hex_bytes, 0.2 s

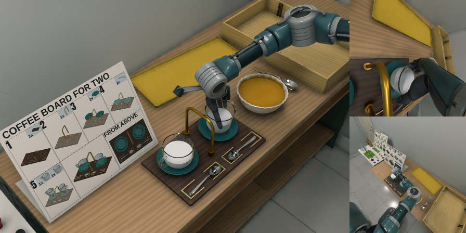R 135 1004 964, 27 94 -21, 1 22 98, 94, tips 14 -10 123, 21 99 125, 4 98 126, -13 96 121, -28 105 102. Base. Camera 1090, 0 72 69, 100 1 0

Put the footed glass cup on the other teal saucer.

8018068128008008002C080378E7F180684A7F97F9826805800800800800800800800800800
